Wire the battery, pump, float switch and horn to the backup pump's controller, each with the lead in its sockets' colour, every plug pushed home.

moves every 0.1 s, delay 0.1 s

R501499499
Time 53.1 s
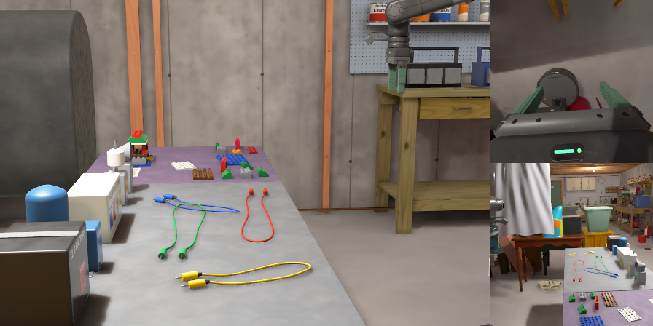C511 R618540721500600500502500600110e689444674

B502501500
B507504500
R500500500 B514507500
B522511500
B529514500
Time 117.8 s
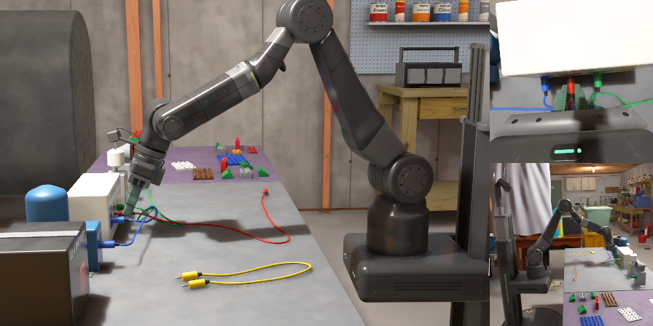C511 R434596585463593497493500600012e532490590

R492499499500500502500
R491499499500500503500
R491499499500500503500
hold
R493499500
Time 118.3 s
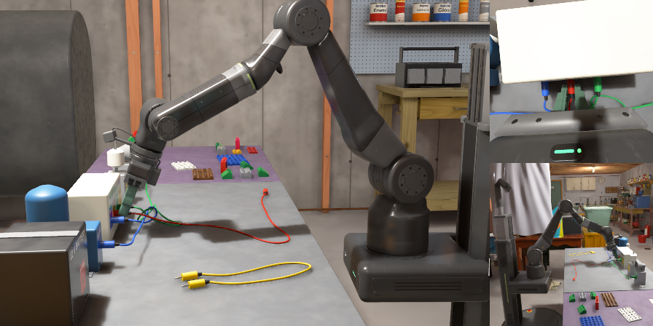C511 R432596585463593498494500600012e531491589

hold
hold
R498499500500500501500
R502499500500500500500
hold
R502499500
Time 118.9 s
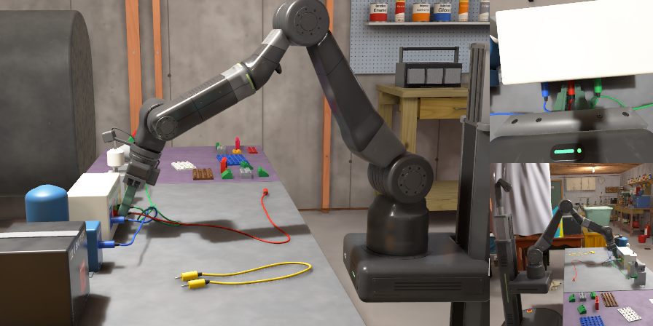C511 R431596585463593498493500600012e531491589

hold
hold
R502499500500500500518
hold
hold
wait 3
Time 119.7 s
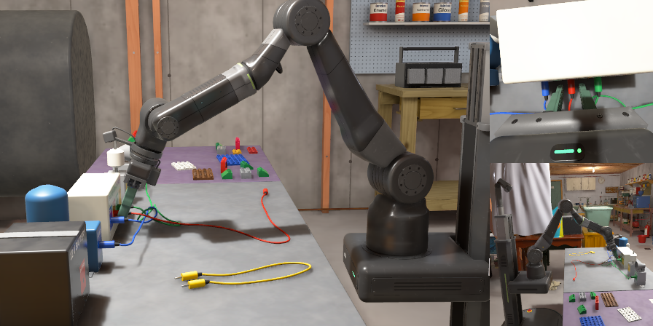C511 R432596585463593498493499600030e531491589

R503495500
R508489500
R515483496500499500500
R522480488500497500500
R527482476500496500500
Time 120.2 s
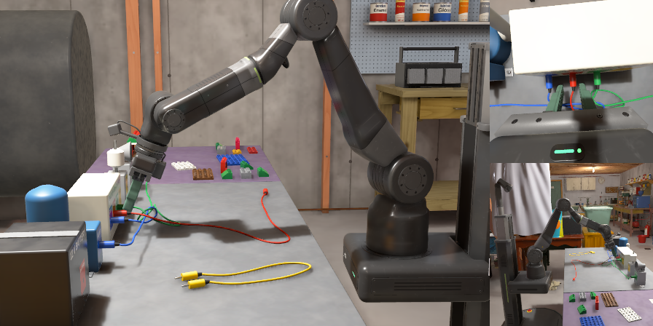C511 R436591583463593498492499600030e535488590

R530486464500495500500
R530493455500495500500
R529498451499495500500
R528500450499495500500
R528500449500495500500
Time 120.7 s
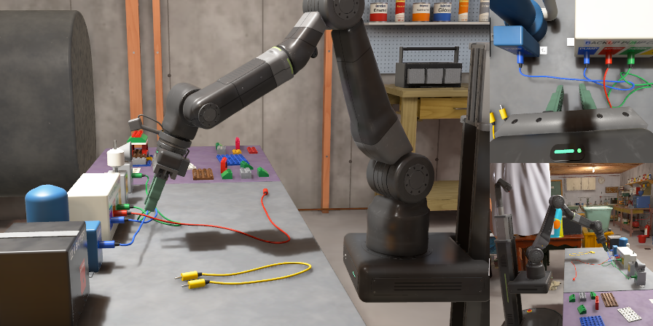C511 R451587561463593494484500599030e547483585

R528501449500495500500
R527502450499495499500
R527501451499495499500
R527501450500495500500
R527502450500495500500
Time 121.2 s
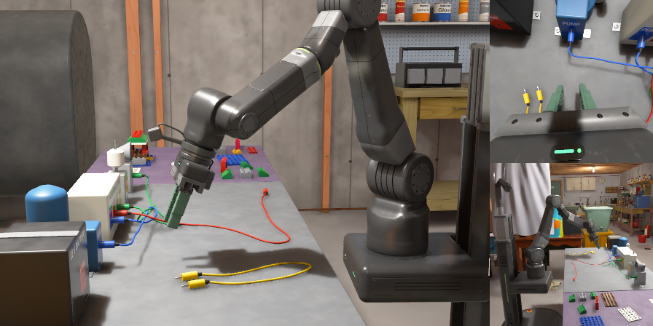C511 R465587534464593491475500597030e554482576

R527504451499495500500
R524507457499495500500
R520509464500495500500
R515510473500495500500
R510509482499495500500
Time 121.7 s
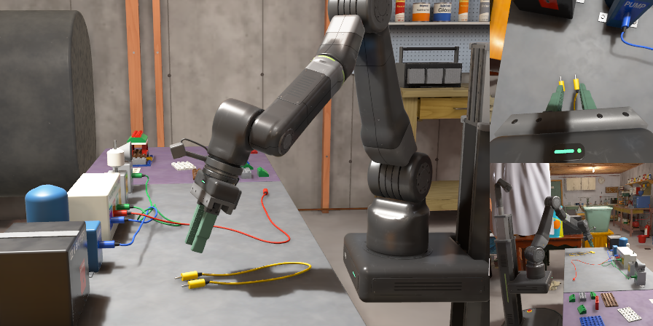C511 R477591510465593488466499594030e557485565

R506507490499496500500
R504504495
R502502498
hold
hold
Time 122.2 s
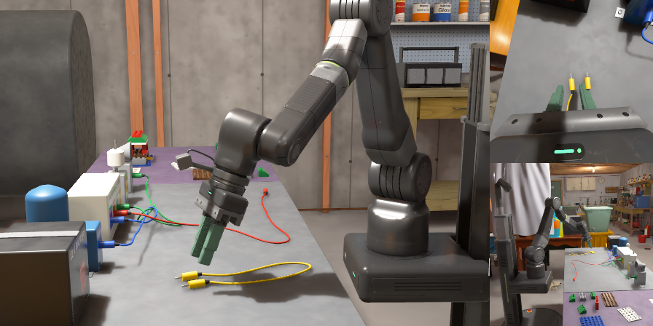C511 R479594506465593486462499592030e557486562

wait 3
R500499502
hold
hold
R501499501
hold
R501500501
R500505500
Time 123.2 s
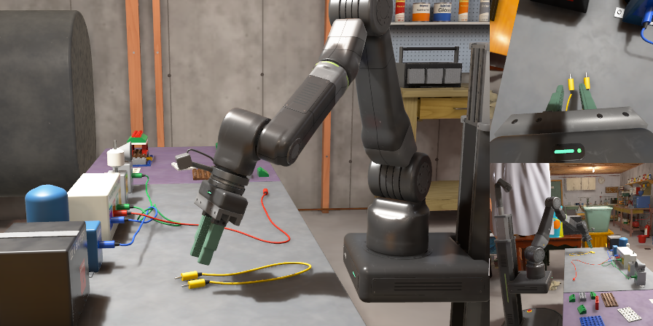C511 R479594506465593486462500592030e557486562

R499511499
R498514499500501500500
R498514500
R499515500500501500500
R500514500
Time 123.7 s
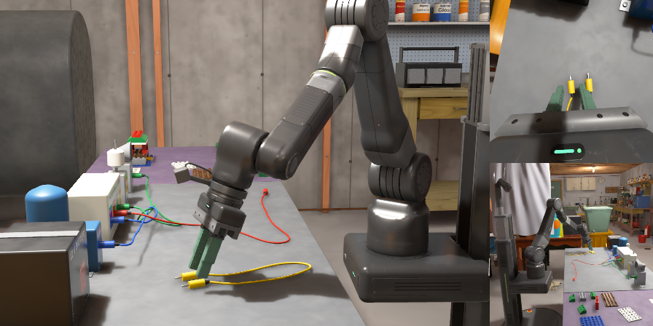C511 R478601506465593486463500593030e555488559

R501511500
R501507501
R501503501
hold
hold
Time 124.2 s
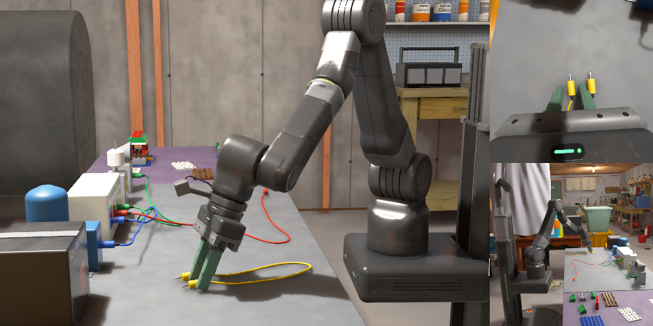C511 R478605506465593487463500593030e553491557

R500499501500501500470
hold
hold
hold
hold
hold
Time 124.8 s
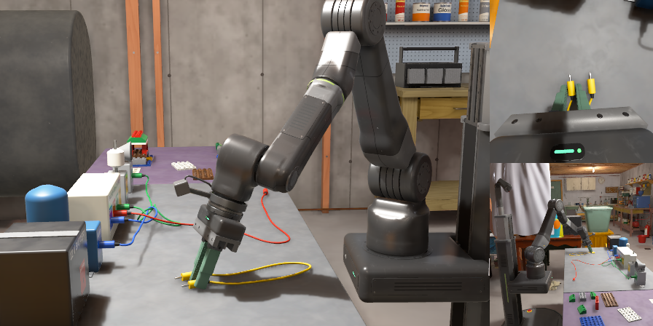C511 R478605506465593487464499593013e553491557

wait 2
R500493502
R499485505
R498475510499501500500
R496470516499502500500
R492467527500503500500
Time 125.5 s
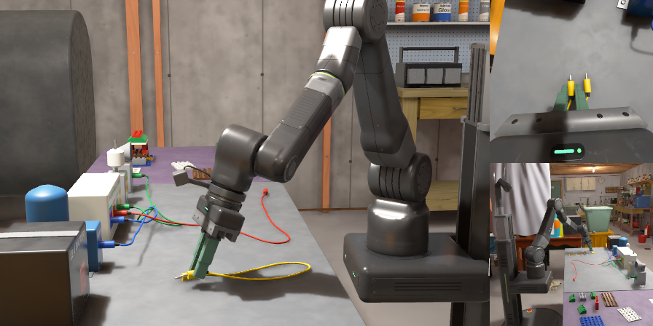C511 R477600508465593487465500594013e555488560

R488469538501504500500
R486477546500504500500
R484486550500504500500
R483494552500503500500
R483498552501503500500
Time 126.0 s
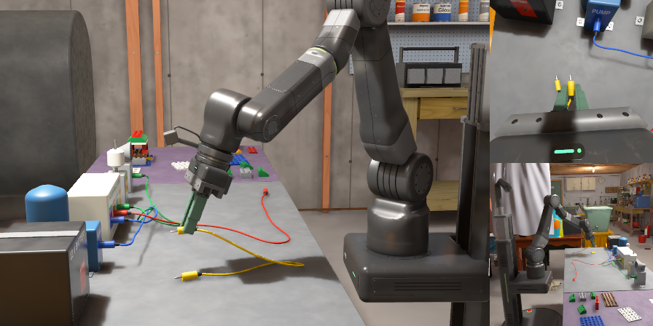C511 R471587528464593489471500596013e558481574

R483499553501504500500
R483498553500504500500
R484499553500504500500
R484499553501504501500
R483499552501504501500
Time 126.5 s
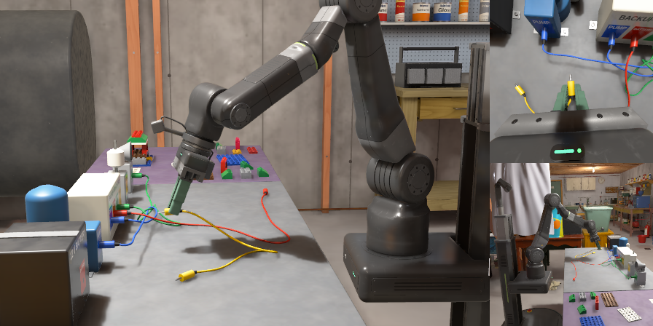C511 R462586556464593491477501597012e556479584

R483499552500503500500
R483499552500503500500
R484499553500504500500
R484499553501504500500
R483500552501503500500
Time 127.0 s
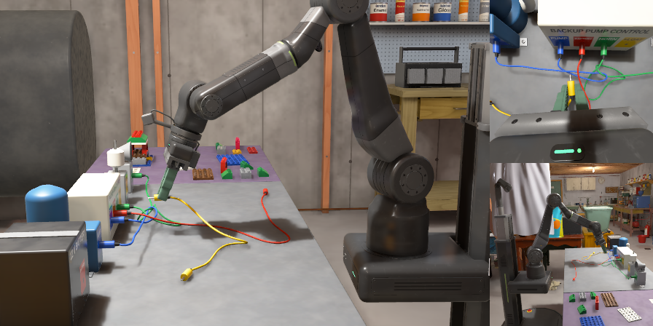C511 R453586584463593493483500599012e551480593

R480504550500503500500
R477508546500504501500
R476514535501504501500
R478517522501504500500
R483516510500504500500
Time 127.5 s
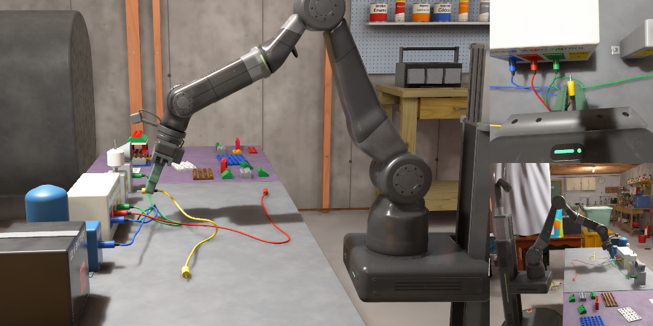C511 R442590609463593496489500599012e540484601

R488512503500503501500
R493506501
R497504500500501500500
hold
hold
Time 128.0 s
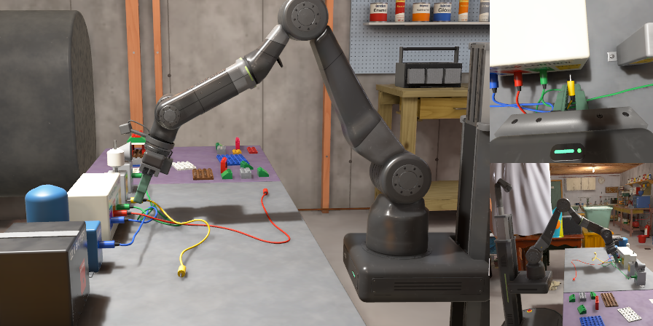C511 R436596612463593498494500600012e533489601

hold
hold
hold
R502499499
hold
hold
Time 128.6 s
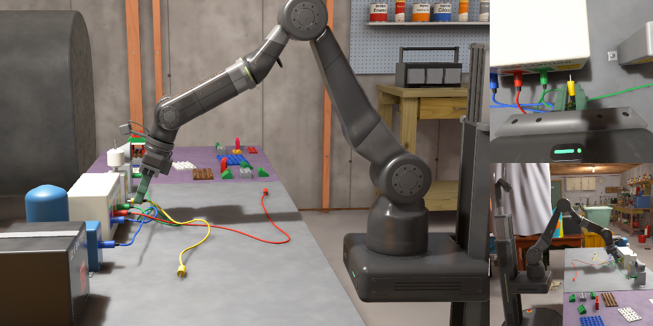C511 R436596611463593498494500600012e533489601

hold
R497500499
R494500498
R492500498
R492499499
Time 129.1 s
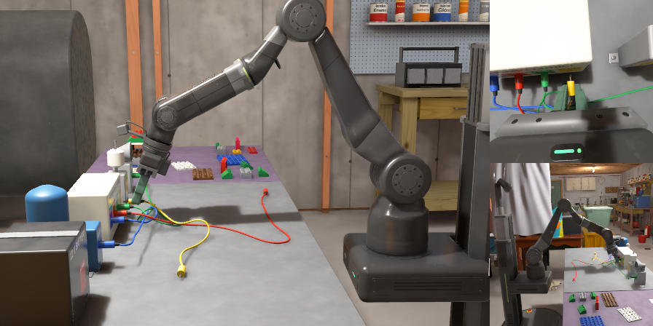C511 R434596611463593498494500600012e532489601

R492499500
R492498500
R490500498500499502500
R491499498
R491499498500500502500
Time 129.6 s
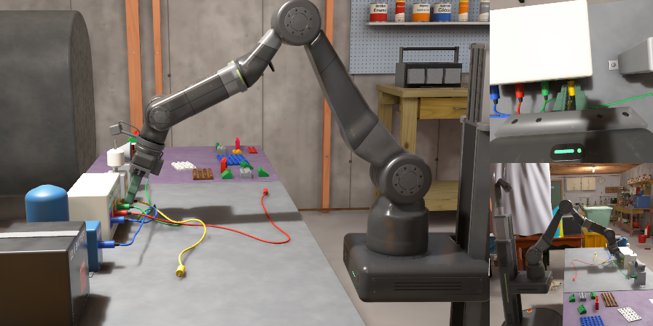C511 R430596611463593498494500600013e529491601

R491499498499500503500
hold
R493499499
hold
hold
R498499499500500501500
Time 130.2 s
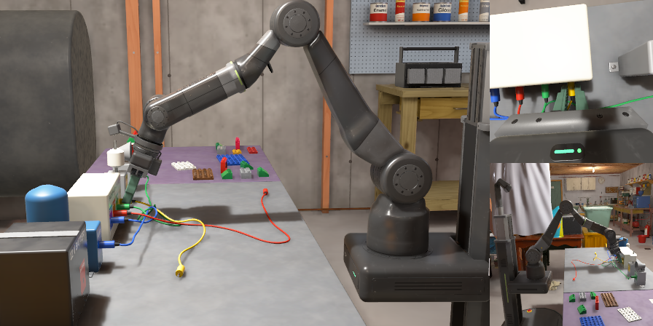C511 R429596611462593498494500600013e528492601

R502499499500500500500
R503499499
hold
hold
R502499499500499500517
hold
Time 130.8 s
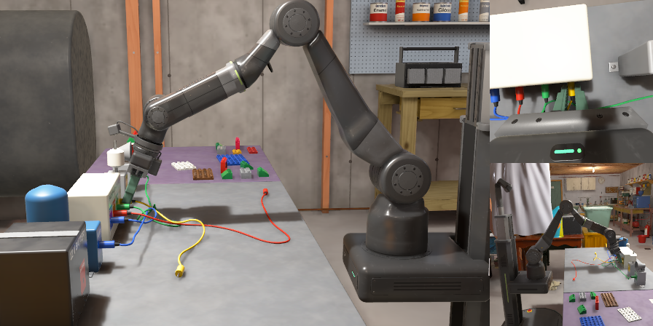C511 R429596611462593498494500600012e529491601

hold
hold
hold
R501500500
R504496500
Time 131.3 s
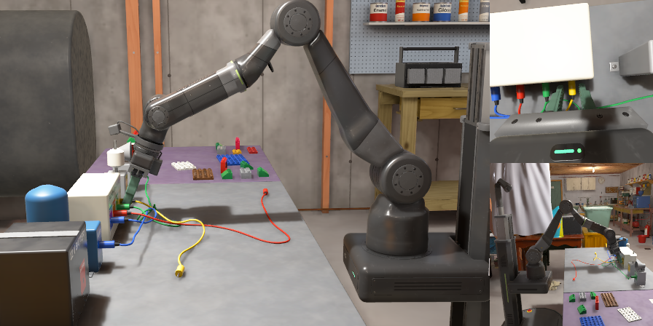C511 R429596610463593498493500600029e529491601

R508489500
R514482495500497500500
R520478488500492500500
R523479479500488500500
R521484470500484500500
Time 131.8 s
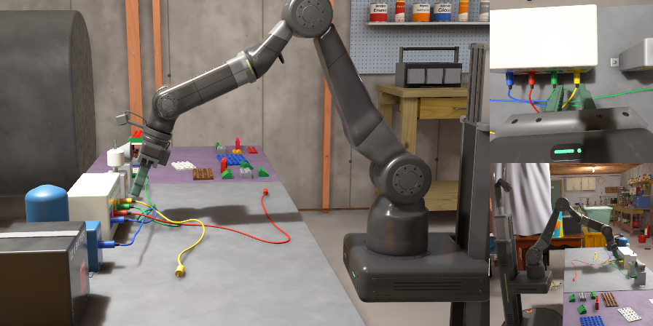C511 R436588607463593495486500599029e535487601

R519492464500482500500
R517496462500482500500
R516499462500482500500
R515500461500482500500
R515501460499482499500
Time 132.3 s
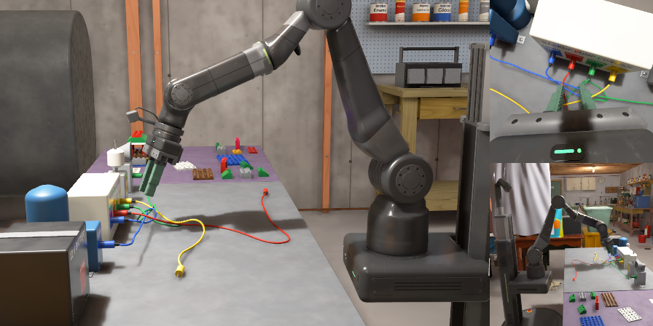C511 R445585587466593484455499589029e544483596

R515501461499482499500
R515501462500482500500
R516501461500482500500
R516501461500481500500
R515501461499482500500
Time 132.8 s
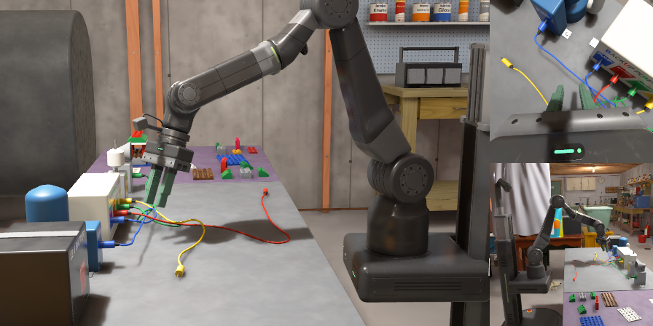C511 R452586566474593473428500569029e546482591

R515501462499482500500
R515501462500482500500
R515501462500482500500
R516501461499482500500
R516502462499482500500
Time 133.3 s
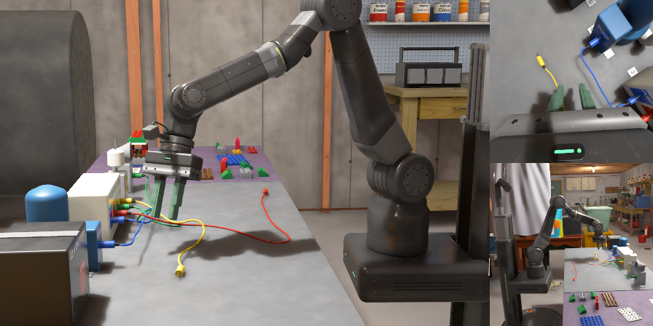C511 R460588545484593466409500541029e546483584

R515503463500482500500
R515506464500482500500
R514508466500482500500
R513510473499483500500
R509509481499486500500
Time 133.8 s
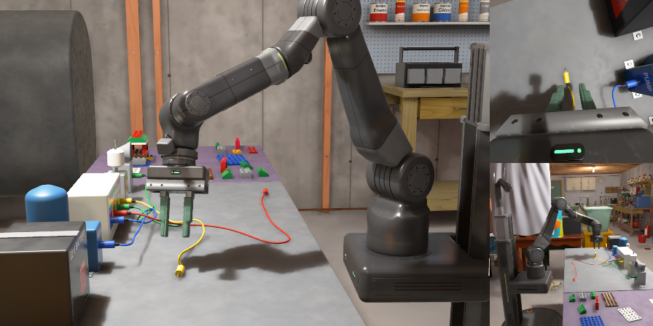C511 R467591525497593463400500509029e544487576

R506507490500490500500
R503504495
R502501498
hold
hold
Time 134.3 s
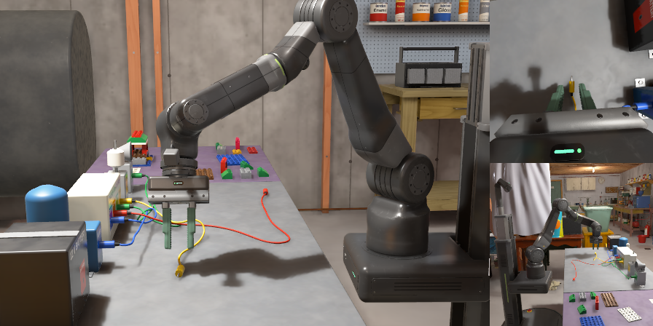C511 R469594521501593463400500497029e542489572

hold
hold
hold
R501499502
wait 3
R500505501500503500500
R500511502499505500500
R501514502499506500500
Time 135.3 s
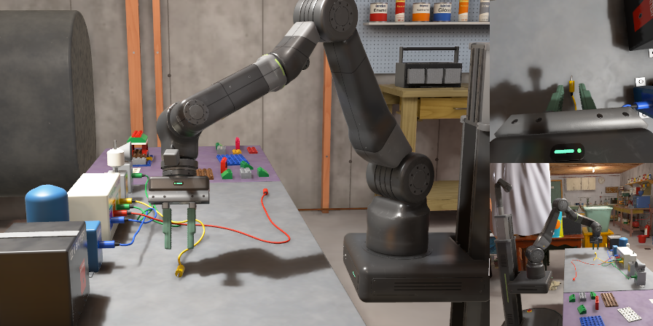C511 R469595521500593463400500499029e541489572

R501514502500506500500
R501514501500504500500
R501514501
R501511501
R501507501
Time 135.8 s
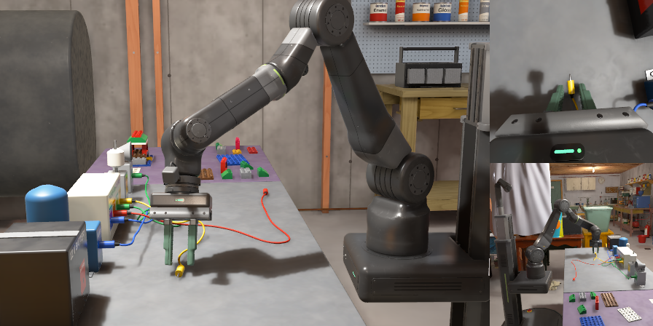C511 R469603521498593462400500507029e539491571

R501503501
R501500501
hold
R501498501500500500470
hold
hold
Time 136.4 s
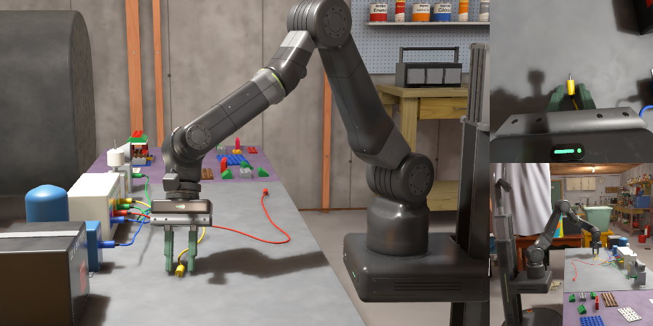C511 R469605522498593462400500507029e538492570

hold
hold
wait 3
R500493502
R500485505500501500500
R499476510500506500500
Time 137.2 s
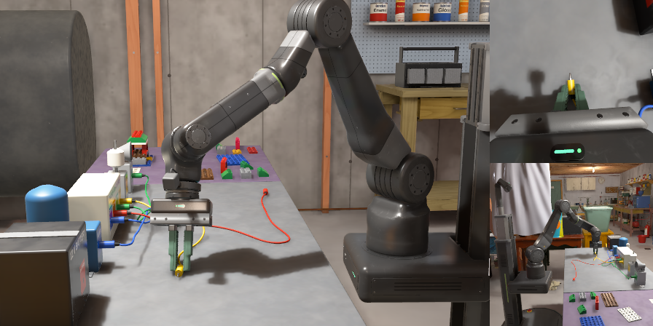C511 R469605522498593462400500507012e538492570

R497470517500510500500
R493466528500513500500
R491468540500515500500
R490477549500515500500
R489487554500515500500
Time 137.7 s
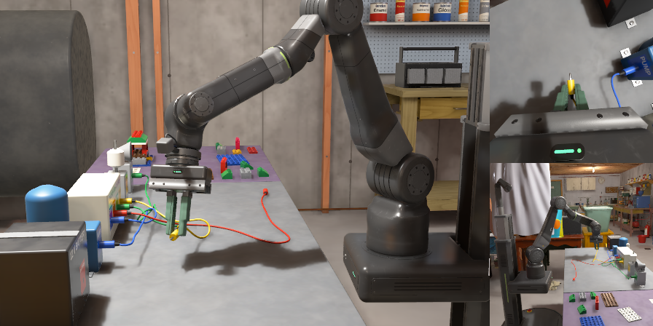C511 R466590534491593463403500525012e546485579

R488494555501516500500
R488497556501516500500
R488499557500515501500
R487499557500515501500
R488499556501515500500
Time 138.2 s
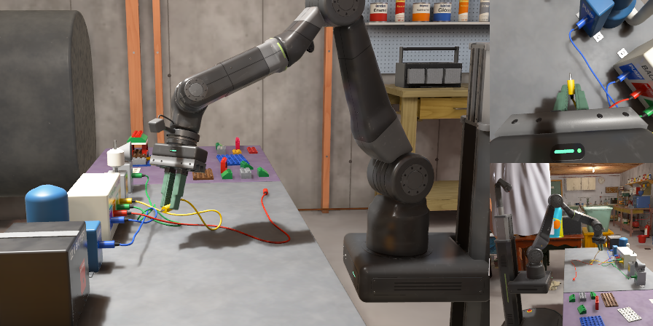C511 R460586563481592467414500552012e549481591

R488499556501515500500
R488500557500516500500
R488499557500516500500
R488499556501515500500
R489499556501515500500
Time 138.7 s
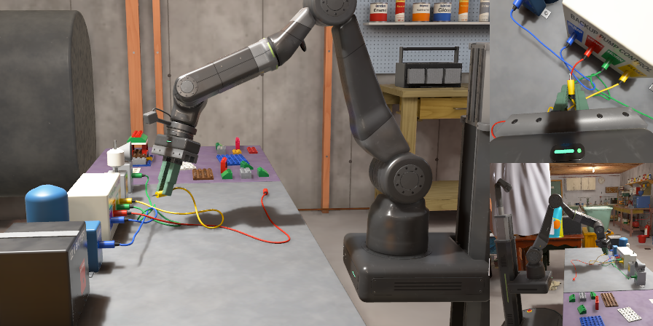C511 R453586593472593474433501574012e547481601

R489500557500515500500
R488499557500515500500
R488499556501515500500
R488500555501516501500
R486504554501516501500
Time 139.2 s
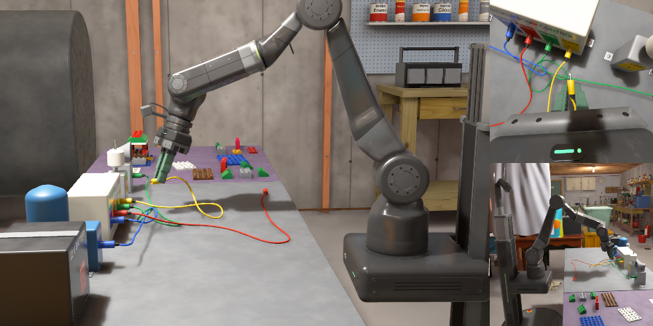C511 R447586624467593483455501589012e543483610

R482508550500515500500
R480514538500515500500
R480517525501515500500
R484515512501514501500
R488512504500512501500
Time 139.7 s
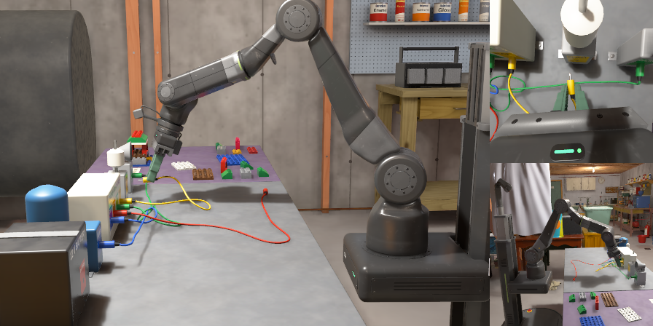C511 R437592647464593493482500598013e532490618

R494507500500507500500
R497504499
hold
hold
R501499499
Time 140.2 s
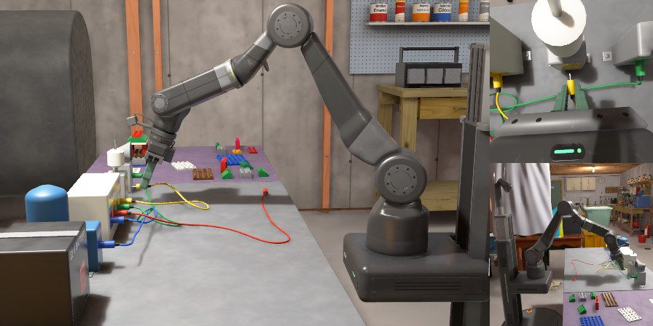C511 R434596648463593497494500600013e528493618

hold
hold
hold
R501499499
R501499498
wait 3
R499499500
R498499499
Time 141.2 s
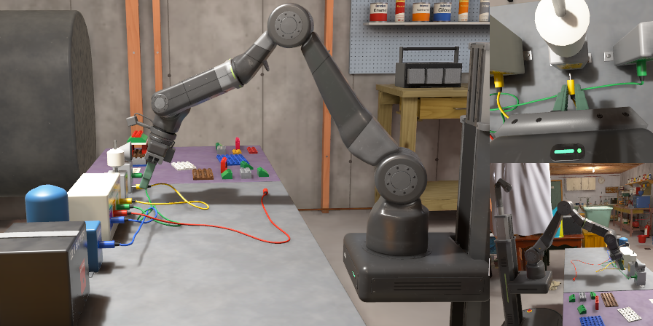C511 R434596648463593497493500600013e528493618

R497500499
R496500499
R495499499
R493499499
R492499499
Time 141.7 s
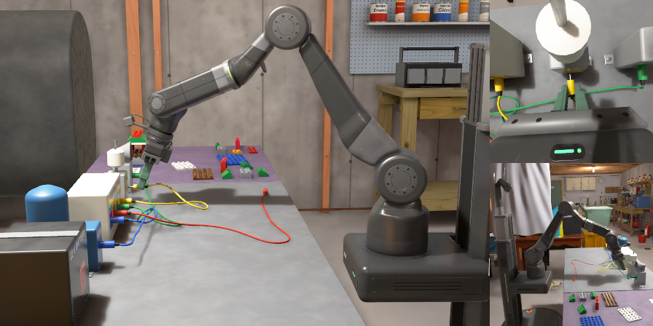C511 R431596647463593497493500600013e527494618

R491499499500500501500
R491499498500500502500
R491499498500500503500
R491499498
R491499498500500503500
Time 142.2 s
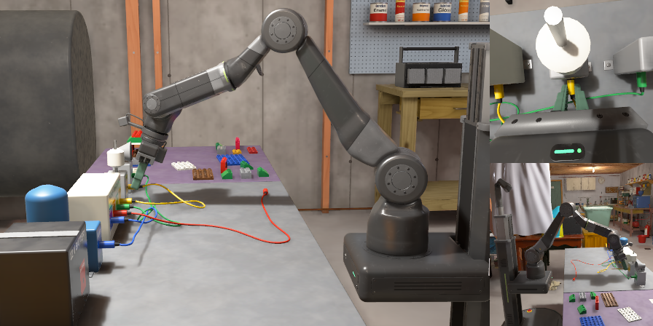C511 R428596648462593498494500600012e525496618

hold
hold
R498499498500500501500
R502499498500500500500
R503499498
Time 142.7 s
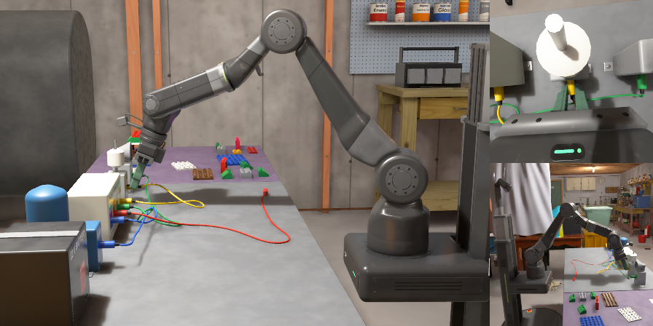C511 R427596647462593498494500600012e524496618

hold
R502499498
hold
R501499499500500500500
hold
hold
hold
R501499500
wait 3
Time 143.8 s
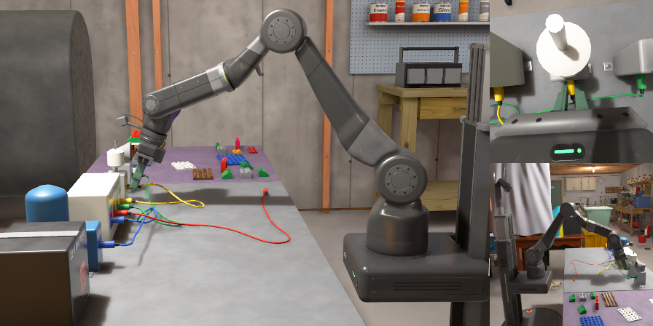C511 R427596647462593498494499600012e525496618

R501499499500500500517
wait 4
R501499500
hold
R504495500
R509489499
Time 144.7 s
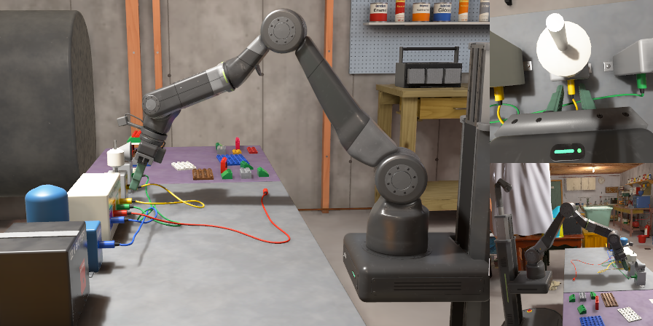C511 R427596647462593498494500600029e525496618

R518483501500503500500
R525481504500508500500
R530483506500513500500
R533488506500517500500
R535492507500519500500
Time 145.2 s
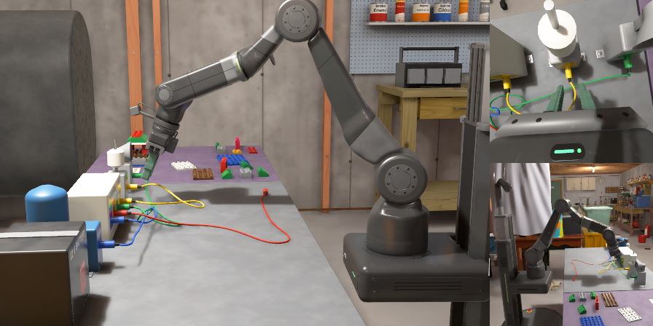C511 R437588649462593502505500600029e534488616

R535495508500520500500
R535498509500520500500
R536500509500520500500
R536500508500520500500
R536500508500520500500
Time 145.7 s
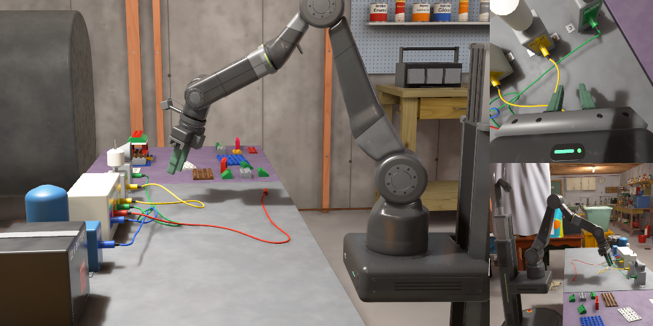C511 R456586653465592515540500591029e547481614

R536500508500520500500
R536501509500520499500
R536501509500520499500
R536500508500520500500
R537500508500520500500
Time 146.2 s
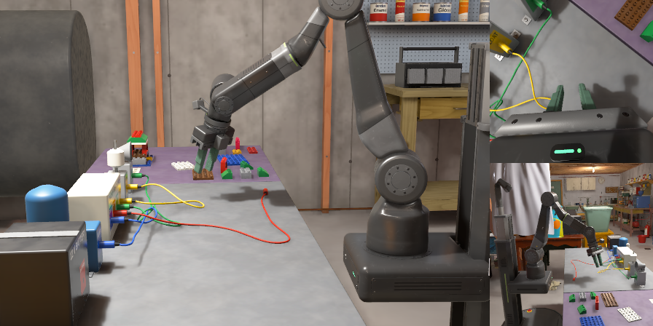C511 R475587657474593527571500571029e557477612

R537501508500519500500
R536502508500519500500
R536501507500520500500
R537502507500520499500
R537504507500520499500
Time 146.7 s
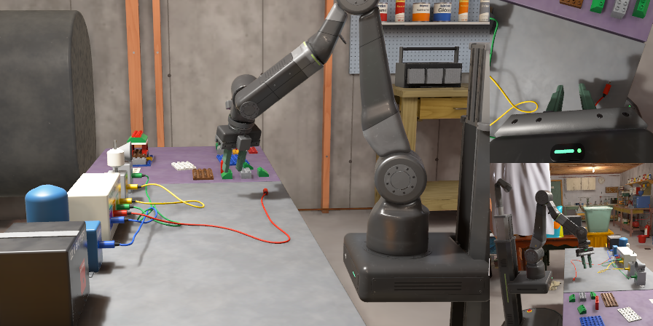C511 R494588662484593534591501541029e567474611

R535507507500520500500
R535509507500520500500
R529510506500518500500
R521509504500514500500
R513508502500509499500
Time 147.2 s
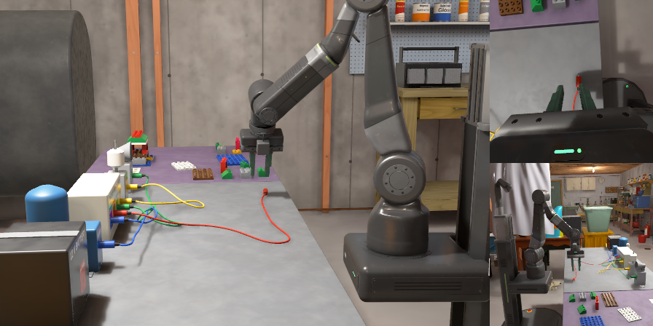C511 R512592665497593537600500506029e571473611

R506505501
R502502500
hold
hold
R500501500
R500506501
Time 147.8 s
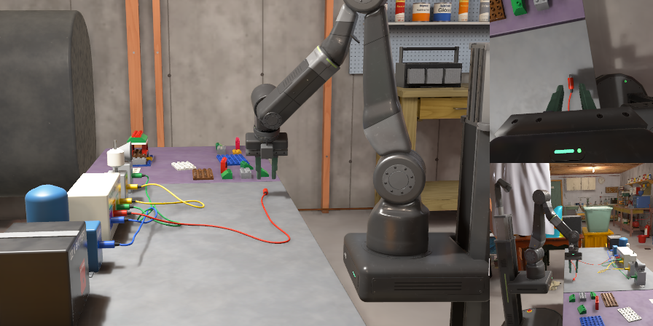C511 R516594666501593537600500498029e570474612

R500512503
R500514503500499501500
R500515503
R500514502501499500500
R501514501
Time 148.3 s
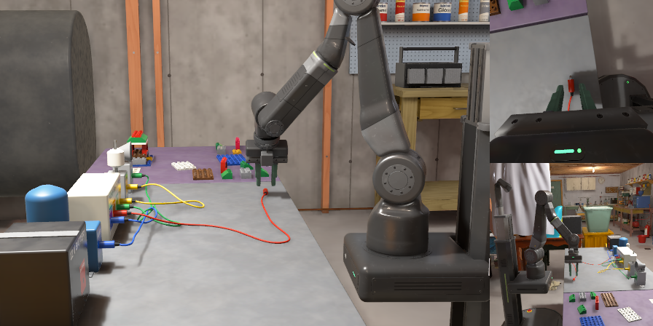C511 R516600667500593537600500499029e565475614

R501512500500499500500
R500508500
hold
hold
hold
